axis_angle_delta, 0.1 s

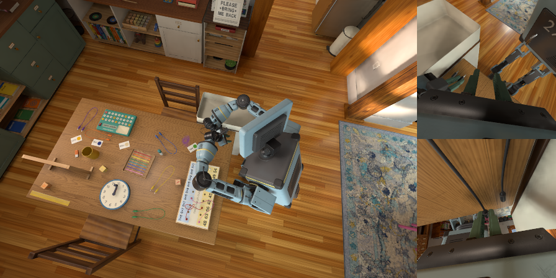R 429 -142 44, -69 -14 -71, 20 -98 -1, 11. L 374 -74 193, -52 -48 -71, -67 74 0, 32. Base. Camera 340 419 1417, 13 -32 -94, -89 -46 4

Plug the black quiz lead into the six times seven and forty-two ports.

right position: -0.8 0.0 4.0; rotation: 0.01 0.04 -1.00 12.0; gripper: 0.0
left position: 0.0 0.0 0.0
base: 0.0 0.0 0.0
